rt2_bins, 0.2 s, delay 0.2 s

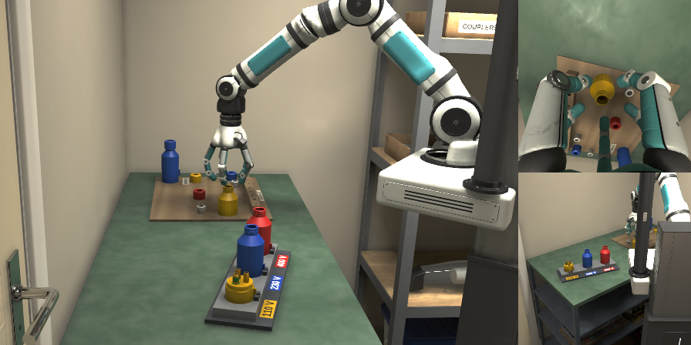R 632 133 127, 0 0 -100, 100 0 0, 69, tips 0 -43 147, 40 -13 147, 25 34 147, -25 35 147, -40 -13 147. Base. Camera -265 1391 581, 51 -81 -27, -84 -55 4

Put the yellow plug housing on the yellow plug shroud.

0 129 127 126 128 128 128 143 128 128 128 128 128 128 128 128 128 128 128 128 128 128 128 128 128 128
